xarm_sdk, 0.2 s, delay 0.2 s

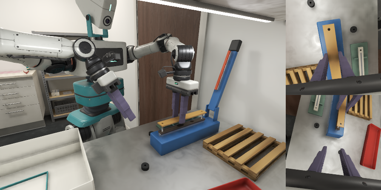R 433 -174 168, 38 31 -87, 88 -40 24, 42. L 548 5 118, 0 0 -100, -91 40 0, 31. Base. Camera 759 -511 398, -58 75 -31, 79 61 -1
right.set_servo_cartesian([433.0, -173.7, 167.8, 164.3, -25.2, 72.6])
right.set_gripper_position(280)
left.set_servo_cartesian([548.4, 4.9, 117.7, -179.8, -0.1, -113.9])
left.set_gripper_position(205)
base.move(0.0, 0.0, 0.0)

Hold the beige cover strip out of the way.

right.set_servo_cartesian([433.0, -173.7, 168.1, 164.3, -25.2, 72.7])
left.set_servo_cartesian([506.3, 23.7, 141.8, -180.0, 0.2, -108.3])
left.set_gripper_position(149)
base.move(-0.1, 0.0, 0.0)
